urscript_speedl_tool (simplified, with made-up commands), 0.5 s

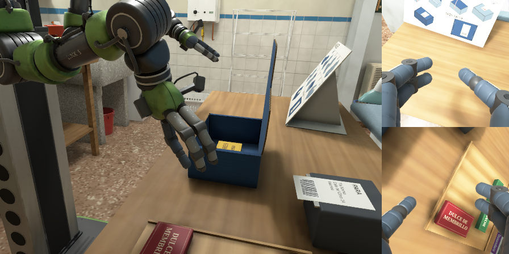R 11 227 419, 48 82 -31, 33 -49 -81, 78, tips 0 -48 145, 12 47 147, -12 47 146. L 93 141 1083, 84 53 -3, -4 0 -100, 34, tips 0 26 146, 12 -25 147, -12 -25 146. Base. Camera 1206, 1 37 93, 100 -3 0

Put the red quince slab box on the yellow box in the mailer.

right: speedl(in_tool([-0.084, 0.078, 0.034, 0.45, -0.91, 1.70]), a=5)
right: rq_move(96)
right: set_thumb([0.000, 0.000, 0.000])
right: set_index([0.000, 0.000, 0.000])
right: set_middle([0.000, 0.000, 0.000])
left: speedl(in_tool([0.000, 0.001, 0.000, 0.00, 0.00, 0.00]), a=5)
left: rq_move(186)
left: set_thumb([0.000, 0.000, 0.000])
left: set_index([0.000, 0.000, 0.000])
left: set_middle([0.000, 0.000, 0.000])
set_base([0.000, 0.000, 0.000])
